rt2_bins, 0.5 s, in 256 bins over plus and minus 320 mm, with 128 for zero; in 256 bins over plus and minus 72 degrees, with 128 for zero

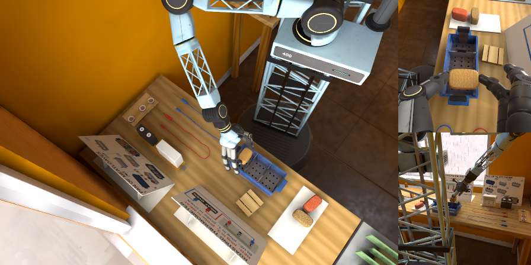R 473 -79 160, 15 60 -79, 97 -23 1, 64, tips 0 -47 176, 30 94 176, 0 40 178, -30 94 176. Base. Camera 950 11 1526, -33 -22 -92, -43 90 -6

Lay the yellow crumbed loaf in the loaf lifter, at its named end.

0 123 125 127 128 128 126 173 128 128 128 128 128 128 128 128 128 128 128 128 128 128 128
